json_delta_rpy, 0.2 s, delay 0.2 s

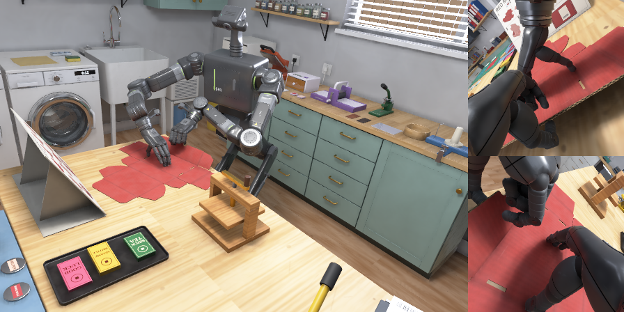R 512 -48 794, 2 3 -100, 1 100 3, 96, tips 15 -13 121, 21 106 124, 4 107 125, -13 107 122, -28 104 102. L 417 -34 823, 26 -1 -97, -96 3 -26, 14, tips 15 -18 109, 19 -51 106, 6 -44 72, -10 -40 65, -21 -39 58. Base. Camera 1498 888 1522, -77 -44 -46, -53 84 10

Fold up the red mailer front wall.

{"right": {"position": {"x": 18.8, "y": 1.2, "z": 14.6}, "rotation": {"roll": -0.5, "pitch": -0.1, "yaw": -0.1}, "middle": {"middle_x": 0.6, "middle_y": -0.6, "middle_z": 1.0}}, "left": {"position": {"x": -3.1, "y": 0.2, "z": -2.3}, "rotation": {"roll": -0.3, "pitch": -3.1, "yaw": 0.0}, "grip": 0.00, "thumb": {"thumb_x": 1.6, "thumb_y": -9.5, "thumb_z": -5.0}, "index": {"index_x": 1.5, "index_y": 7.2, "index_z": -1.9}, "middle": {"middle_x": 0.0, "middle_y": 0.0, "middle_z": -0.9}, "ring": {"ring_x": 0.0, "ring_y": 0.1, "ring_z": -1.2}, "little": {"little_x": 0.5, "little_y": 1.0, "little_z": -1.2}}}
